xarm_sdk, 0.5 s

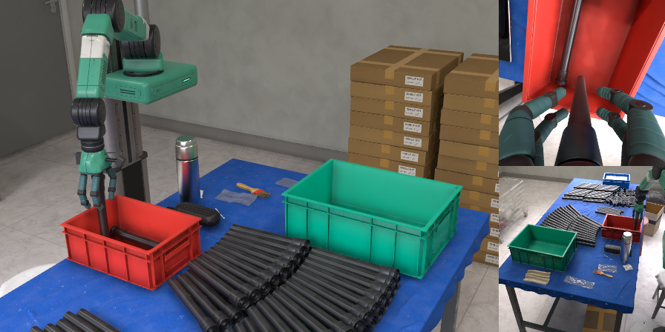R 325 -514 905, 0 -1 -100, 29 -96 1, 45, tips 19 -31 146, 18 31 146, -18 31 146, -18 -30 146. Camera 1507 -1592 1642, -50 78 -39, 85 53 -3
arm.set_servo_cartesian([324.7, -514.0, 904.5, 179.4, 0.1, 16.7])
arm.set_gripper_position(305)
arm.move_thumb(18.9, -30.7, 146.1)
arm.move_index(18.4, 30.6, 146.2)
arm.move_middle(-18.4, 30.8, 146.4)
arm.move_ring(-18.4, -30.3, 146.2)

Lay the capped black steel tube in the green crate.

arm.set_servo_cartesian([324.3, -512.6, 927.1, 179.9, -12.5, 16.7])
arm.set_gripper_position(307)
arm.move_thumb(18.9, -30.9, 146.1)
arm.move_index(18.4, 30.7, 146.2)
arm.move_middle(-18.4, 30.1, 146.3)
arm.move_ring(-18.4, -30.5, 146.2)
